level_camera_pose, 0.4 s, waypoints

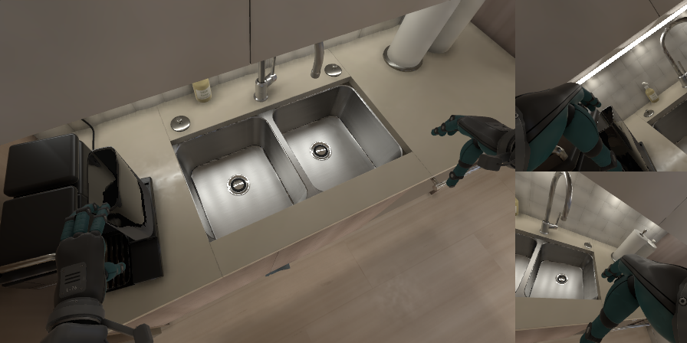R 391 493 287, -2 100 3, 6 -2 100, 96, tips 15 -12 123, 21 106 124, 4 106 125, -13 107 122. L -255 508 118, -15 83 53, 24 55 -80, 96, tips 15 10 124, 21 -103 125, 4 -104 125, -13 -105 122. Base. Camera 803, 1 89 45, 100 -2 0
R598623322498600503506498600096t500500500i500500500m500500500r500500500 L436627279485583553524555420096t500500500i500500500m500500500r500500500 B500500500

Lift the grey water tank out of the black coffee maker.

L427631292487589544525546415072t500478502i500516502m500513500r500515500 B500501500
